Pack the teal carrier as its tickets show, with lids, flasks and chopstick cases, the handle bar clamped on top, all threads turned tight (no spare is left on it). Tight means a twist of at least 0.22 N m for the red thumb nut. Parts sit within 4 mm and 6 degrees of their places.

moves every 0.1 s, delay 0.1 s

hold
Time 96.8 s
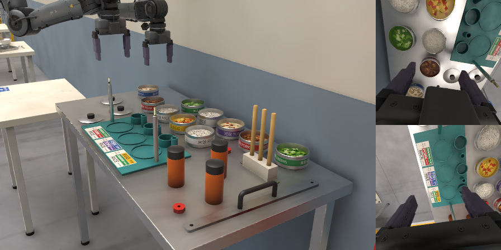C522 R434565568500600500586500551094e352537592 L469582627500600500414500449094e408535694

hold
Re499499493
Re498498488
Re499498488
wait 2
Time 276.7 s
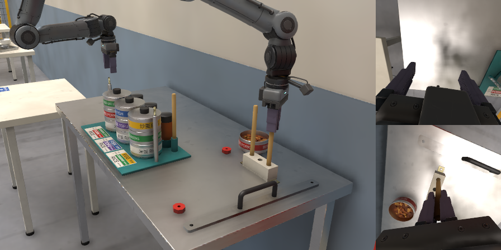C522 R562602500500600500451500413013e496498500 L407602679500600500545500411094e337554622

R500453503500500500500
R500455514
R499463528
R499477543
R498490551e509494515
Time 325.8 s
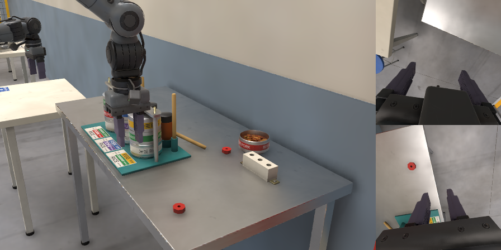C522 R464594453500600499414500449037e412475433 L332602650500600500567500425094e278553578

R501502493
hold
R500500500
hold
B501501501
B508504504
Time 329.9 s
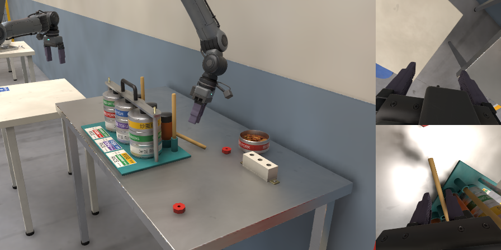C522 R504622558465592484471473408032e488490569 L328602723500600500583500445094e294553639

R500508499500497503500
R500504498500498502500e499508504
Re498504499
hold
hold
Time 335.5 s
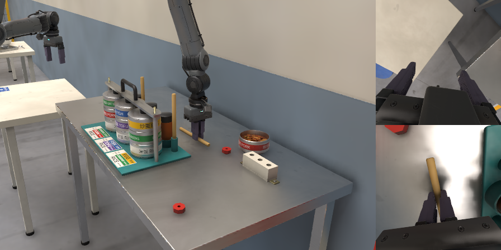C522 R509641566501600500414500449013e485499567 L328602723500600500583500445094e294553639

R500506500500500500523
R500505499
hold
hold
hold
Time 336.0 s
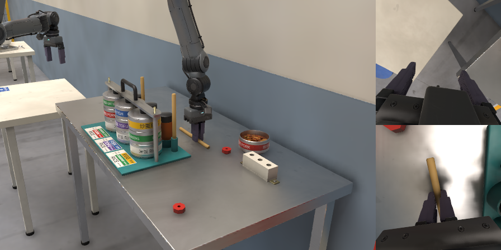C522 R509643567500600500414500449013e485501568 L328602723500600500583500445094e294553639

hold
R501498500
R500491500
R499483501499500499500
R498482504495500497500
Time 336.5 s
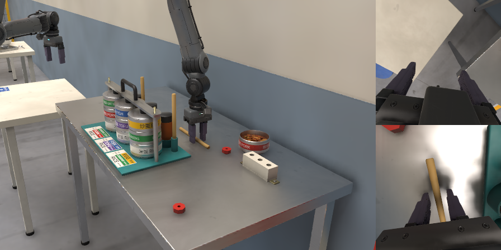C522 R509642566500600500414500449036e485500568 L328602723500600500583500445094e294553639

R496486507490500495500
R494493511487500493500
R493497512486500492500
R492498512485500491500
R493498511485500491500
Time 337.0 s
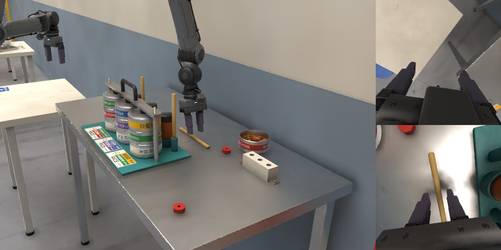C522 R506636571511598481414500449036e486495567 L328602723500600500583500445094e294553639

R493498512485500491500
R493498512485500491500
R493497512485500491500
R493497512484500492500
R493497512484500492500
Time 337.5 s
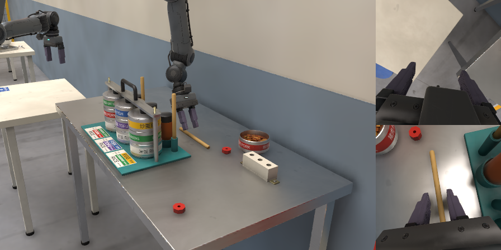C522 R502634577527585455414501449036e487505579 L328602723500600500583500445094e294553639

R493497512485500491500
R492496512485500491500
R492496512485500491500e484532543
R492497511486501492500e483527544
R493497509488501494500e484520544
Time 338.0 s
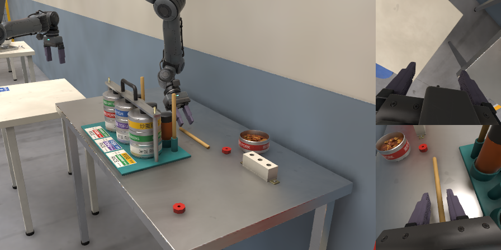C522 R498632585541561432414500449036e480526605 L328602723500600500583500445094e294553639

R495497506492500496500e488511538
R499497505495500497500e492505529
R500499502497500498500e495503516
hold
R500500499
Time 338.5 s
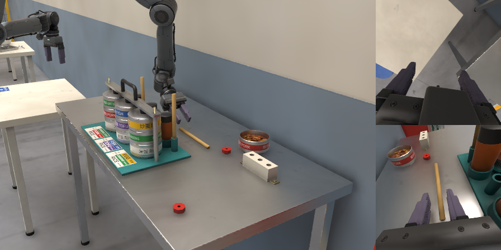C522 R496631588544550425414500449036e476529617 L328602723500600500583500445094e294553639

hold
hold
R500504500
R500508500
R500512501
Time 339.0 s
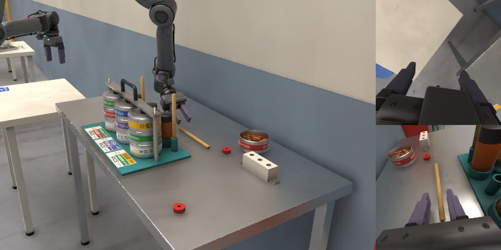C522 R497632587544550425414500449036e476529618 L328602723500600500583500445094e294553639

R500514501
R500515500
R500514500500500500464
R500510500
R500506500
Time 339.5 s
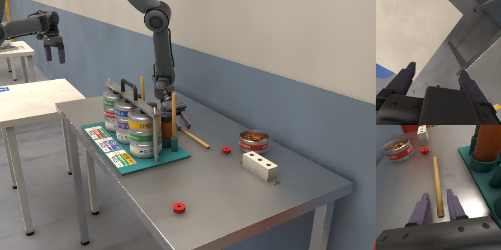C522 R497640588544550425414500449036e469536620 L328602723500600500583500445094e294553639

R500503500
hold
hold
R499491501501500501500
R499481501502500501500
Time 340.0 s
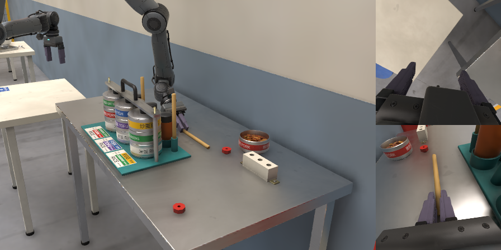C522 R497641588544550425414500449013e468536620 L328602723500600500583500445094e294553639

R502476500506500503500
R501476500509500506500
R500477501510500507500
R499480502511500507500
R498481502511500507500
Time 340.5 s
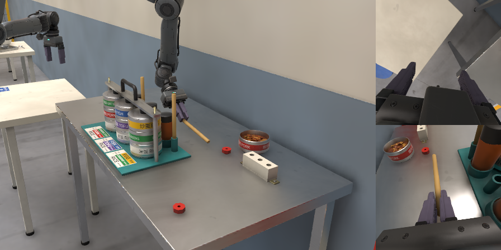C522 R496629588540562433414500449013e484520609 L328602723500600500583500445094e294553639

R498481501512500506500
R499482502512500507500
R499483502511500507500
R499484502511501507500
R498484502511501507500
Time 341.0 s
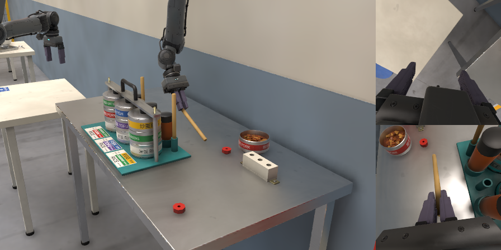C522 R495618590530582450414500449013e491498584 L328602723500600500583500445094e294553639

R498484502512500507500
R499485502512500507500
R499485503512500507500
R498485503511500507500
R498485502511500507500
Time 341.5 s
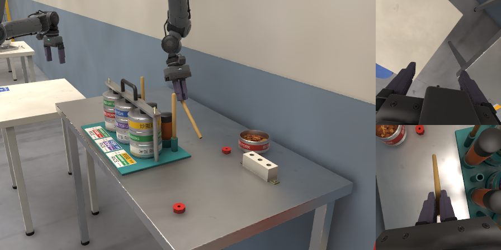C522 R495610591519593468414500449013e487486567 L328602723500600500583500445094e294553639

R499487503512500507500
R499489503512500507500
R498490503512500507500
R498490503512500506500
R498489503511500506500e484491480
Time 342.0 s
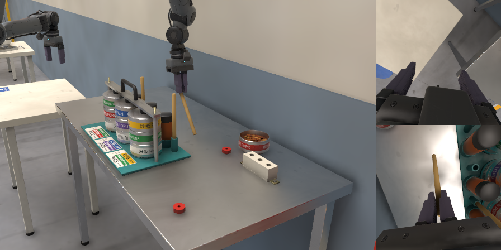C522 R493603593506599490414500449013e479476552 L328602723500600500583500445094e294553639

R498490503511500507500e485494482
R498491503512500507500
R499493503512500507500
R498495502511500507500
R498496502511500507500
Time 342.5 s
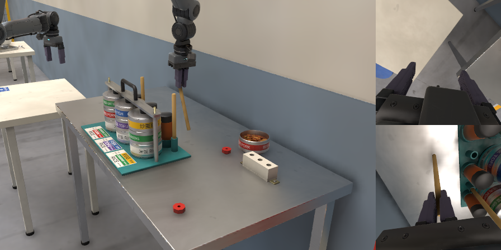C522 R492597595491599515414500449013e471472543 L328602723500600500583500445094e294553639

R498497502511500507500
R499497503512500507500
R499496503512500507500
R499491502511500506500
R498484502510500506500
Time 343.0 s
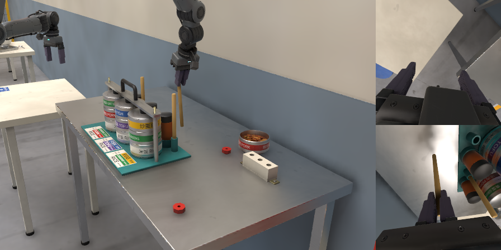C522 R492595596478591536414500449013e469471541 L328602723500600500583500445094e294553639

R497474499506499504500
R496468494502497501500
R491477486500493500500e485489489
R487491481500489501500
R485498479500488501500
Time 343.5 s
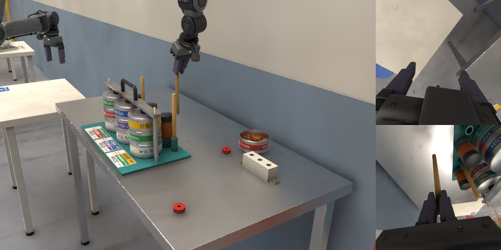C522 R489583593473587541417500444013e463466536 L328602723500600500583500445094e294553639

R485500477500488500500
R485500477500488500500
R485500477500488500500
R486500478500488500500
R485500478500488500500
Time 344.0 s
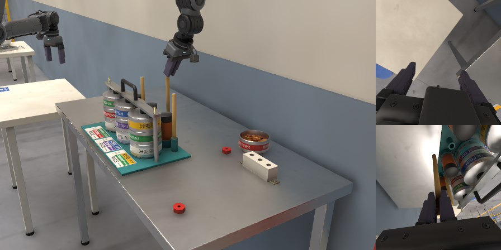C522 R481582581464587534432500426013e462462536 L328602723500600500583500445094e294553639

R486500478500489500500
R487500479499490500500e498496500
R490501484499492500500
R493502490500494501500
R497501495
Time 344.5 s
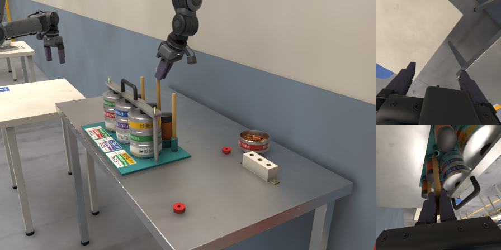C522 R474582569458587525448500414013e461458537 L328602723500600500583500445094e294553639

R499500499
hold
hold
hold
R501502501
R501503501
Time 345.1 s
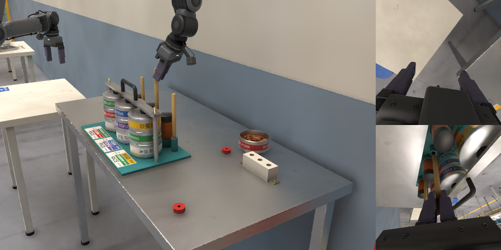C522 R473583568456587524451500413013e462458537 L328602723500600500583500445094e294553639

R501504501
R501505500
R500506500
R500506499
R500505499
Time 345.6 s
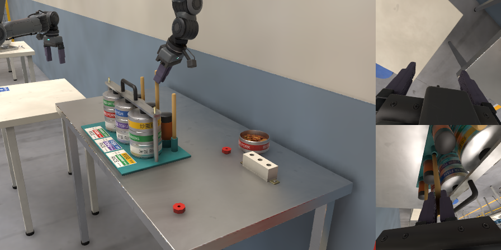C522 R473585568456587524451500413013e463460538 L328602723500600500583500445094e294553639

R500505500
R500506501
R500506501
R500505500
R500505500
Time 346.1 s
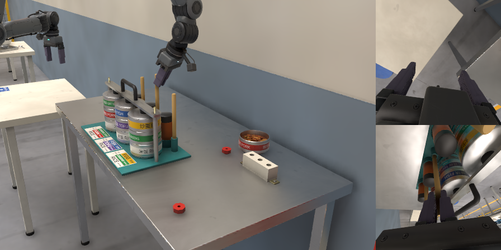C522 R473588568456587524451500413013e465462539 L328602723500600500583500445094e294553639

R500505500
R500505500
R500505500
R500506500
R501506500
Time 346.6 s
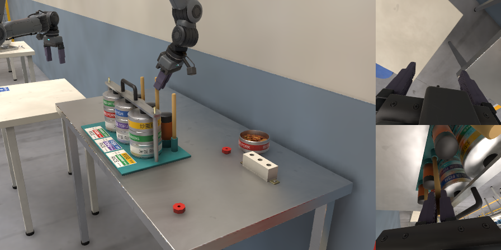C522 R473591568456587524451500413013e466463540 L328602723500600500583500445094e294553639

R500505500
R500505500
R500505500
R500505500
R500506500
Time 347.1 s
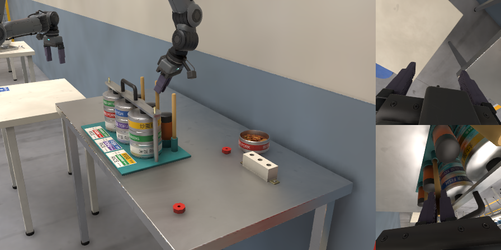C522 R473595568456587524451500413013e468466541 L328602723500600500583500445094e294553639

R500506500
R500505500
R500505500
R500506500
R500504500
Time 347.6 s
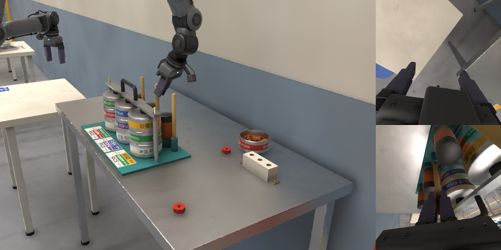C522 R473598568456587525451500413013e470468542 L328602723500600500583500445094e294553639

R500500500
hold
hold
hold
hold
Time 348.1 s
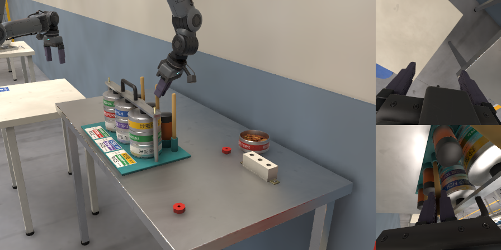C522 R473598568456587525451500413013e470467542 L328602723500600500583500445094e294553639

hold
R500500500500500500517
hold
hold
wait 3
R500499499
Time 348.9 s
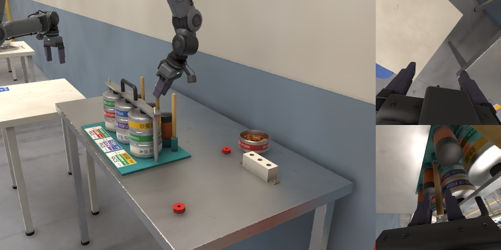C522 R473598568456587525451500413030e470467542 L328602723500600500583500445094e294553639

R503492498
R507483496
R510476494
R511473493500500499500
R510475494499500497500
